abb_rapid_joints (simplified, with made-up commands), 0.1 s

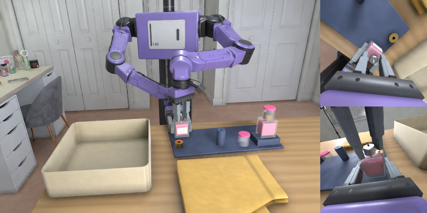R joints 63 0 69 75 -40 72 91, 567 143 39, 91 33 -25, 34 -94 0, 62. L joints 69 30 107 80 -72 -113 -47, 571 145 94, 0 0 -100, 76 -65 0, 34. Torso joints 792. Camera 1398 271 491, -89 -23 -39, -23 97 -4
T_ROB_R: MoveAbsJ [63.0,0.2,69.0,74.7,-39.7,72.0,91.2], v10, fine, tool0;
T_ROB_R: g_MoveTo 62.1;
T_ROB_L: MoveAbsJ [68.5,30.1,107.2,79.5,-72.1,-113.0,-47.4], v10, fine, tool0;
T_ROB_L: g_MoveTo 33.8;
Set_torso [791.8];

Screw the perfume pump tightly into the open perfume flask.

T_ROB_R: MoveAbsJ [63.1,0.3,69.1,74.8,-39.4,72.0,91.1], v10, fine, tool0;
T_ROB_R: g_MoveTo 52.0;
T_ROB_L: MoveAbsJ [67.9,29.9,108.0,79.7,-72.4,-113.6,-61.8], v40, fine, tool0;
T_ROB_L: g_MoveTo 0.0;
